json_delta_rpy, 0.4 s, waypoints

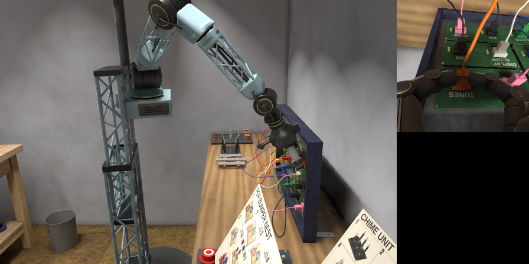R 633 -489 286, 45 -1 -89, 11 99 5, 13, tips 0 -19 158, 30 126 155, 0 17 160, -30 126 156. Base. Camera 187 -1568 753, 7 96 -28, 100 -9 -5

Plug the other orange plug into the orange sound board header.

{"arm": {"position": {"x": 12.2, "y": -1.2, "z": -1.0}, "rotation": {"roll": 0.0, "pitch": 0.1, "yaw": 0.1}, "grip": 0.00, "thumb": {"thumb_x": 0.0, "thumb_y": 23.0, "thumb_z": -15.8}, "index": {"index_x": 0.0, "index_y": -0.3, "index_z": 0.5}, "middle": {"middle_x": 0.0, "middle_y": -35.2, "middle_z": -26.5}, "ring": {"ring_x": 0.0, "ring_y": 2.6, "ring_z": -2.6}}, "base": {"forward": 0.1, "left": 0.0, "turn_left": 0.0}}
